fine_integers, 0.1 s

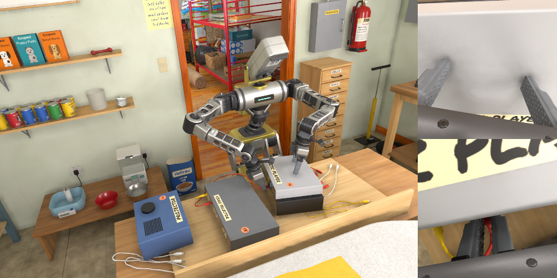R 453 -188 54, 8 32 -94, 97 -24 0, 10. L 490 -44 151, -10 -19 -98, 87 -49 1, 88. Base. Camera 1417 -683 897, -86 23 -47, 30 95 -10
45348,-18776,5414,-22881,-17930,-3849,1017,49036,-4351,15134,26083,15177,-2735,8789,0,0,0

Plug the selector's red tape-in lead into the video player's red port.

45457,-18984,5308,-22807,-17866,-4034,0,48757,-4243,13615,26052,15137,-2963,8808,0,0,0
